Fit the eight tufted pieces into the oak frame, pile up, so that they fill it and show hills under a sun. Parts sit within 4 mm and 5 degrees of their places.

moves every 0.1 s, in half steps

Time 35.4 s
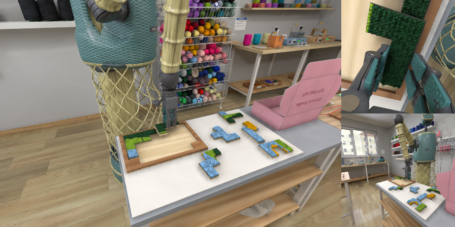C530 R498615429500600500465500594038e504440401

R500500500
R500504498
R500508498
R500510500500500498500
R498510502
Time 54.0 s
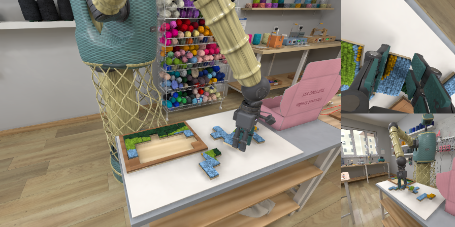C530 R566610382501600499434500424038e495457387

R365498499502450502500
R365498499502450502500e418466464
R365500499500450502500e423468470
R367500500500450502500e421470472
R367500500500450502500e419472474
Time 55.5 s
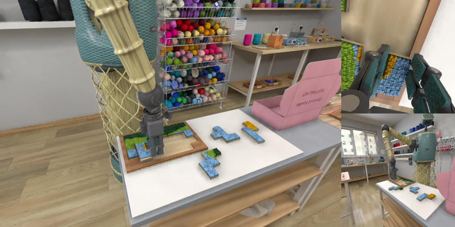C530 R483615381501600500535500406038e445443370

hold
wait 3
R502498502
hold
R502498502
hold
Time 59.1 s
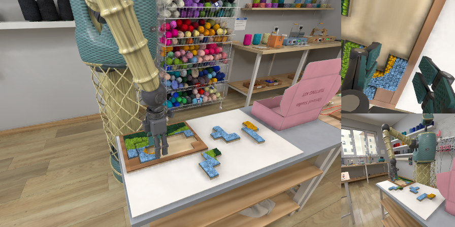C530 R487614383501600499543499410065e449443371

R580476538500452502509
R597486548500442502500e615482546
R602494553500438500509e605494543
R602498553500438500500e594502540
R603498551500438500509
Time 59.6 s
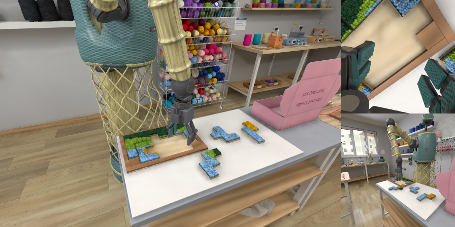C530 R513611396500600499584499445085e477439383

R606500551502436500500
R606498551502436500503
R603498551500438498500
R603498551500438498500
R601502551500438498500
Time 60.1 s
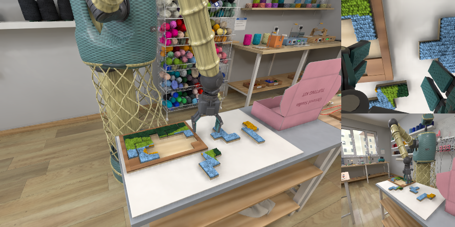C530 R542611410500600500600500502092e491446388

R599508548500440498500e546538518
R582516540500450498500e544538518
R557522529500466500500
R531520514500482498500
R510512503
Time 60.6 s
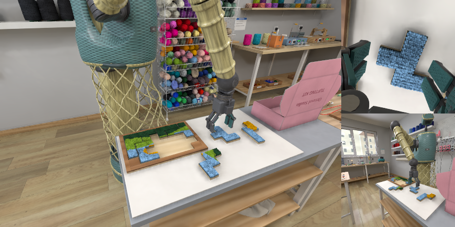C530 R558616418500600500594500535092e501455392

R500504500
R498500500500500500500
hold
hold
hold
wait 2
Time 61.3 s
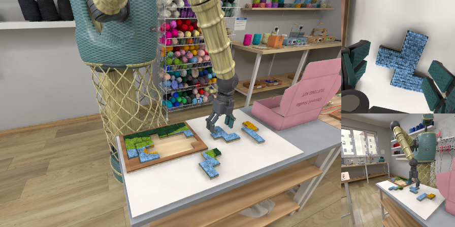C530 R558616418500600500594500535092e501456391

hold
hold
R500512500
R502524502
R502530502
R502528500
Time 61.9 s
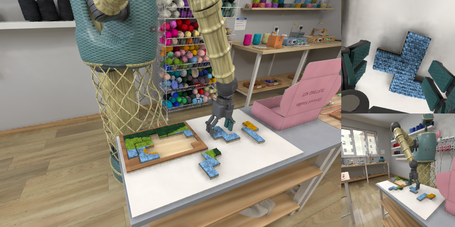C530 R558621418500600500594500535092e503459392

R500522500
R498514502500500500474
R500504500
hold
R500500500
hold
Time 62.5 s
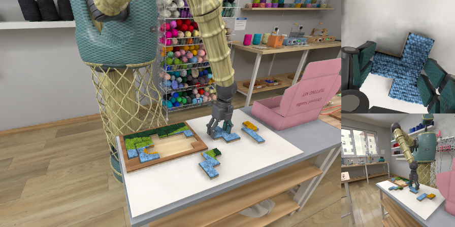C530 R558624418500600500594500535078e504462392

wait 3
R500498500
R500490500
R500480500
R500468502
R498460502500502500500e488466501
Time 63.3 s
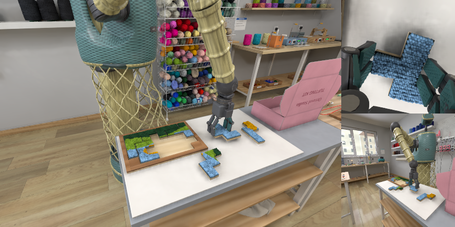C530 R558619418500600500594500535078e502459391

R494460499500512500500
R490468497500528500500
R479478493500552500500
R469484488500572500500e498464514
R463488487500582500500e504462519
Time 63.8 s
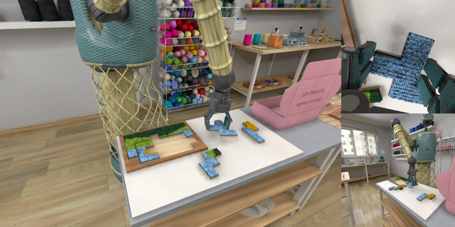C530 R552612416501600500600499491078e500449393

R463492489500584502500e509466523
R463494487500586502500e515468528
R463498487500586500500e520470533
R465498486500586500500e524470537
R463500487500586500500
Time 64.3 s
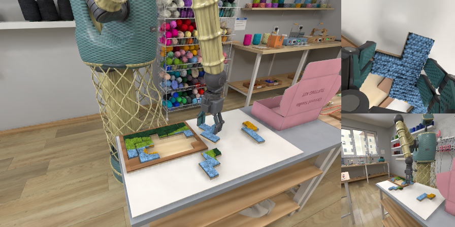C530 R542611412500600500562500421078e504441401

R463500487500586500500
R463498487500586502500
R461498487500586502500
R463498487500586500500
R463498487500586500500
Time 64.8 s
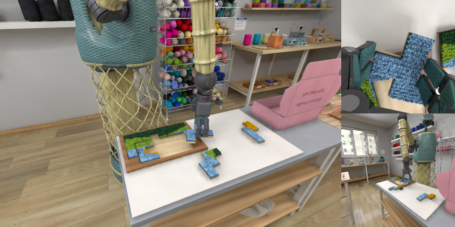C530 R532611408501600500485500401078e509436410

R465500488498584502500
R463502487498586502500
R463504487500586500500
R463506487500584500500
R465510486500580500500
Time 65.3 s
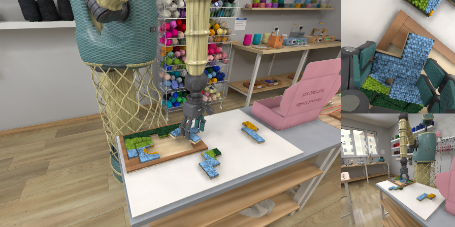C530 R522612405500600500418500442078e511435412

R475514491500560500500
R484518496500538500500
R492516499500518502500
R498508502
R500502502500500500500
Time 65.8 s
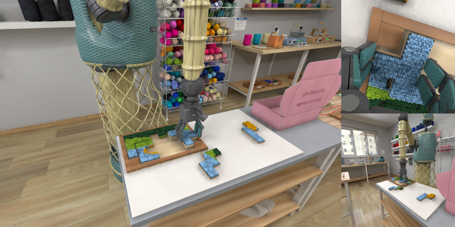C530 R520616404499600500407499465078e512438411

hold
hold
hold
R502500500
R502502500
R500506500
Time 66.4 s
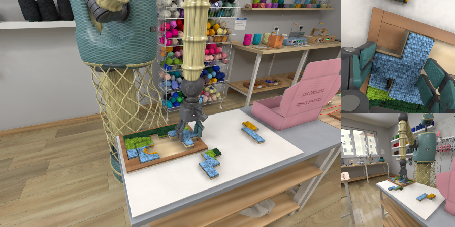C530 R520616404500600500407500464078e512439411

R500510500
R500510500
R500510502
R500510502
R500510502
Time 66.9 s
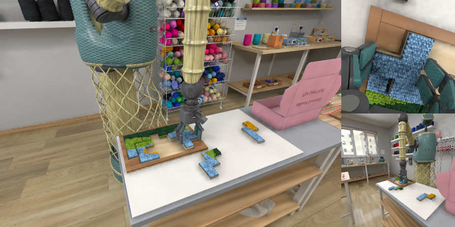C530 R520619404500600500407500464078e514442410

R502510500
R502510502
R503508504
R501506504
R500506502
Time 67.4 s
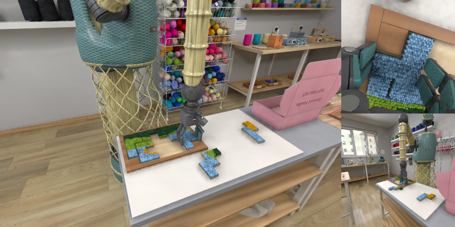C530 R520622404500600500407500464078e515444411

hold
R500500500
hold
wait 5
R500500500500500500510
R500500500500500500509
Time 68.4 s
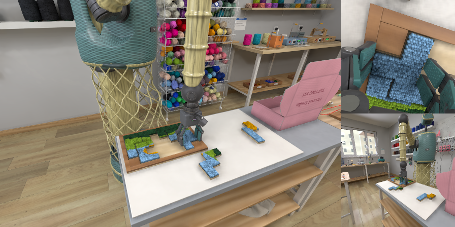C530 R520622404500600500407500464078e515445411

hold
hold
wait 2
R500492500
R500478500
R510466503500500500492
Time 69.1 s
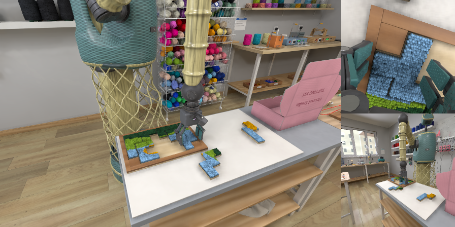C530 R520620404500600500407500464087e514443411

R528460505
R562462508500500500485e489470507
R598472510500502500500e492486499
R619484513500502500493e500504498
R629490516
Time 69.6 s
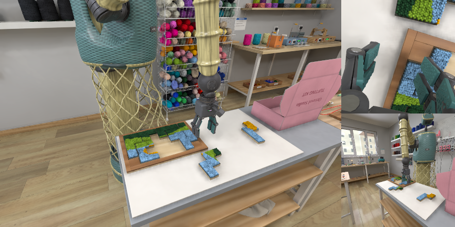C530 R539612406500600500406500465065e513438412

R633492516500500500492
R633494516
R631496516500502498495
R631494514
R631498516e523556497
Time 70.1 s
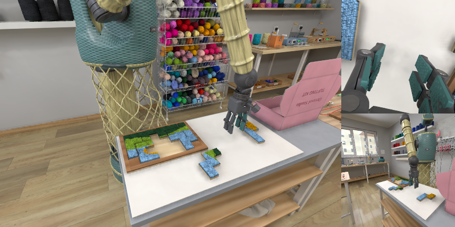C530 R575610410499600500406499466052e519447414

R627502516e521564495
R605510511500502498500
R576520507
R542522505
R514516504
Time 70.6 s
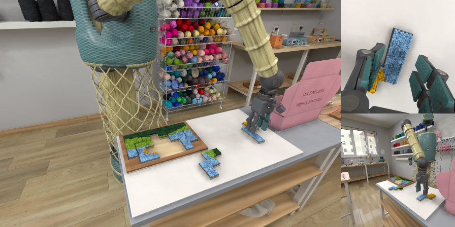C530 R599613413499600500406499467052e525462415

hold
R498502500
hold
hold
R500510500
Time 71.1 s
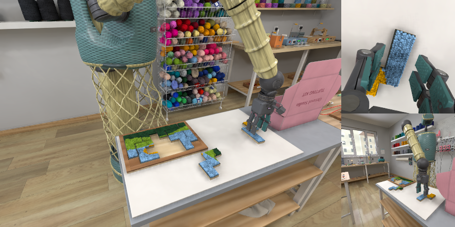C530 R600615413500600500406500467052e525463415

R500522500
R500530502
R500530500
R500522502
R500512500500500500474
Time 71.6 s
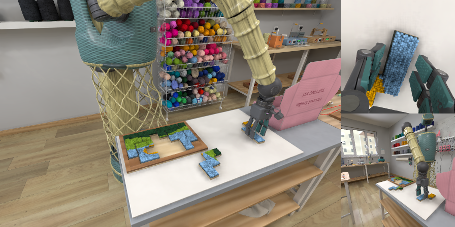C530 R600622413500600500406500467052e527469415

R500504500
hold
hold
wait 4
R500498500
R500492500
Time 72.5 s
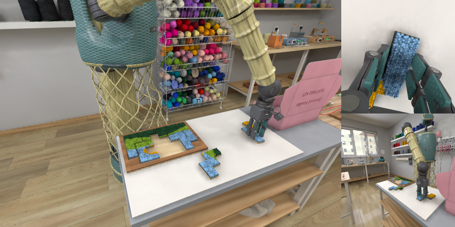C530 R600622413500600500406500467038e527469415

R500480500
R500466500
R498458500
R482460498500492500500
R463466491500482500500
